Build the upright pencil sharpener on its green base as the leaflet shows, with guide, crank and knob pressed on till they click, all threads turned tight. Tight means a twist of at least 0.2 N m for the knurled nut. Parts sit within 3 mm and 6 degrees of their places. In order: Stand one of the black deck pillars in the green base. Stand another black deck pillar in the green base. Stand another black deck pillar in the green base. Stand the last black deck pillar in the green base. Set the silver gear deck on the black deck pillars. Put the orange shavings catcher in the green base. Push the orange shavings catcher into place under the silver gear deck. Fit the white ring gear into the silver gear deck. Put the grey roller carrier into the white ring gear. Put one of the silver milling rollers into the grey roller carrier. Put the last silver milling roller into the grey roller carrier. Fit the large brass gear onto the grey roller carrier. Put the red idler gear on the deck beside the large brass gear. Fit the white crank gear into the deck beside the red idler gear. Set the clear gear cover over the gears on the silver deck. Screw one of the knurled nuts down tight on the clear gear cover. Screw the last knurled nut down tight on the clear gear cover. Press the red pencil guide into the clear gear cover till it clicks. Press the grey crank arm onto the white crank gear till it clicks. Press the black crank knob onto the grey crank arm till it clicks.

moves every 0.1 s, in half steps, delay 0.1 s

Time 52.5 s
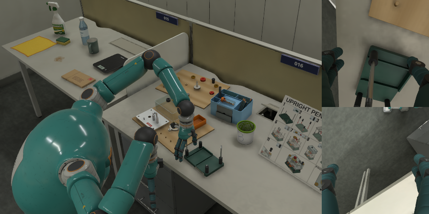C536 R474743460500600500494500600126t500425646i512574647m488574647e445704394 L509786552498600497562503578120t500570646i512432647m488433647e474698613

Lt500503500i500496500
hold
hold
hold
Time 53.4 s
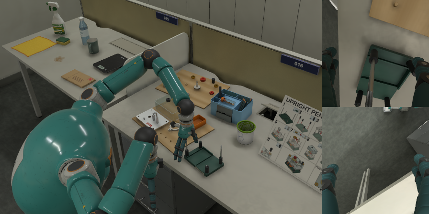C536 R474743460500600500494500600126t500425646i512574647m488574647e445704394 L509783552498600497562503578126t500575645i512426647m488426647e474698613

L500420500
L500414500
L498416506
L482432531500502502500e466470527
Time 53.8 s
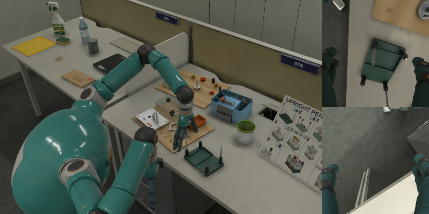C536 R474743460500600500494500600126t500425646i512574647m488574647e445704394 L509766553499600497562503578126t500575645i512426647m488426647e470692615

L463452557500506500500
L452474578502508500500e446504578
L445488588502510500500e443524586
L445498590502510500500
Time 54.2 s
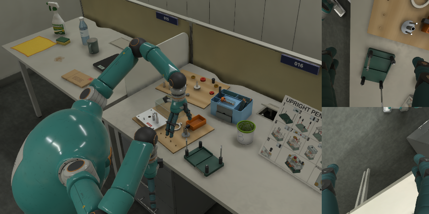C536 R474743460500600500494500600126t500425646i512574647m488574647e445704394 L500757566499600497566503575126t500575645i512426647m488426647e460689626

L445504590502510500500
L443508590502510500500
L443512592502510500500
L445516592504510500500
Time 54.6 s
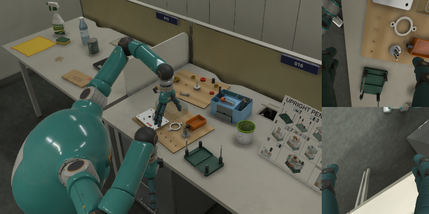C536 R474743460500600500494500600126t500425646i512574647m488574647e445704394 L490758583499600498571502571126t500575645i512426647m488426647e445695643

L445518590504510500500
L445520588502512500500
L445524588502510498500
L447530586502510498500
